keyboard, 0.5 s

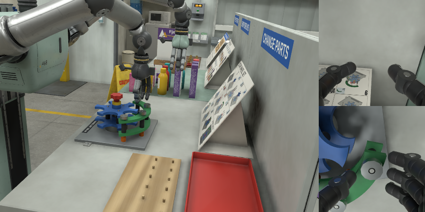R -59 380 1155, 0 100 0, 26 0 97, 39, tips 0 -29 145, 23 29 146, 0 27 147, -23 25 146. L 107 281 1348, 0 100 -1, 16 1 99, 41, tips 0 30 145, 23 -102 129, 0 -28 146, -23 -100 131. Base. Camera 495, 2 34 94, 100 -6 0

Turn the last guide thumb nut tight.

R> d15 r56 s26 z32 thumb 0 -17 0 index 0 16 0 middle 0 17 0 ring 0 18 -1
